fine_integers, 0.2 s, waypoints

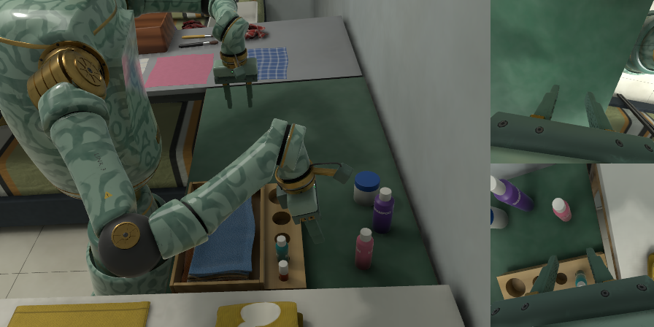R 478 -376 891, 26 -4 -97, -16 -99 0, 49. L 376 90 908, 0 1 -100, -99 17 0, 45. Base. Camera 343 -954 1537, 2 78 -63, 99 -11 -10
47826,-37568,89058,30882,-2437,4109,4874,37576,9040,90845,-20265,23969,85,4487,0,0,0

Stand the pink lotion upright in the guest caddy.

52349,-38067,88800,30845,-2437,4183,4874,37573,9038,90841,-20269,23975,87,4487,-3,-3,1
